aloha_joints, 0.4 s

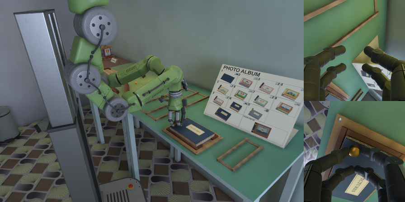R joints -17 -26 46 87 128 132 102, 401 -118 51, 6 -6 -100, 70 72 0, 14, tips 18 -15 146, 18 15 146, -18 6 143, -18 -6 143. L joints -11 -15 13 115 157 82 -17, 523 107 111, 67 -14 -73, 74 -3 68, 30, tips 18 23 146, 18 -23 146, -18 -23 146, -18 23 147. Torso joints 799. Base. Camera 68 -895 611, 23 86 -46, 96 -28 -5
[-0.200, -0.265, 0.219, 2.004, 2.734, 1.430, -0.294, 0.24, 0.018, 0.023, 0.146, 0.018, -0.023, 0.146, -0.018, -0.023, 0.146, -0.018, 0.023, 0.147, -0.300, -0.458, 0.799, 1.521, 2.225, 2.297, 1.783, 0.11, 0.018, -0.015, 0.146, 0.018, 0.015, 0.146, -0.018, 0.006, 0.143, -0.018, -0.006, 0.143, 0.799, 0.000, 0.000, 0.000]

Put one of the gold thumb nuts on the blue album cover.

[-0.199, -0.266, 0.219, 2.005, 2.736, 1.430, -0.294, 0.24, 0.018, 0.023, 0.146, 0.018, -0.023, 0.147, -0.018, -0.023, 0.146, -0.018, 0.023, 0.147, -0.301, -0.400, 0.708, 1.575, 2.106, 2.455, 2.457, 0.00, 0.019, -0.004, 0.141, 0.021, -0.002, 0.139, -0.018, 0.000, 0.140, -0.018, 0.000, 0.140, 0.799, 0.000, 0.000, 0.000]
